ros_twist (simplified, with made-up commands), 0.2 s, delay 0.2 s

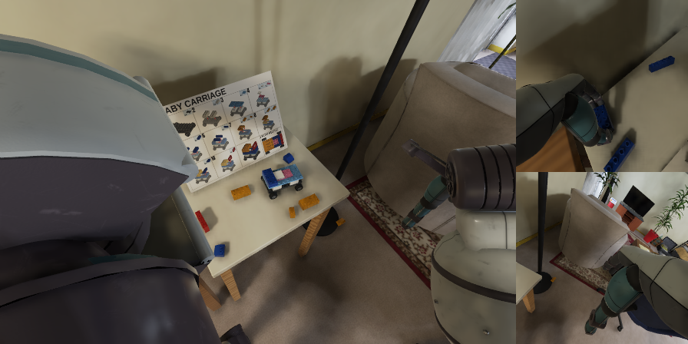R 597 73 1000, 0 0 -100, 100 0 0, 119, tips 21 -14 152, 30 130 154, 6 130 155. L 189 872 773, 12 -4 -99, -30 -95 0, 58, tips 22 -20 153, 30 -97 154, 6 -98 154. Base. Head 58 53. Camera 142 63 1457, 31 51 -80, 85 -52 0

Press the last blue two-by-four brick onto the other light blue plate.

right_twist: {linear: {x: 0.000, y: 0.000, z: 0.000}, angular: {x: 0.00, y: 0.00, z: 0.00}}
right_gripper: {position: 0.119}
right_thumb: {thumb_x: 0.000, thumb_y: 0.000, thumb_z: 0.000}
right_index: {index_x: 0.000, index_y: 0.000, index_z: 0.000}
right_middle: {middle_x: 0.000, middle_y: 0.000, middle_z: 0.000}
left_twist: {linear: {x: 0.006, y: -0.002, z: 0.090}, angular: {x: 0.00, y: 0.00, z: 0.00}}
left_gripper: {position: 0.043}
left_thumb: {thumb_x: 0.000, thumb_y: 0.000, thumb_z: 0.000}
left_index: {index_x: 0.000, index_y: 0.000, index_z: 0.000}
left_middle: {middle_x: 0.000, middle_y: 0.000, middle_z: 0.000}
cmd_vel: {linear: {x: 0.000, y: 0.000}, angular: {z: 0.00}}
head: {pan: 0.00, tilt: 0.00}
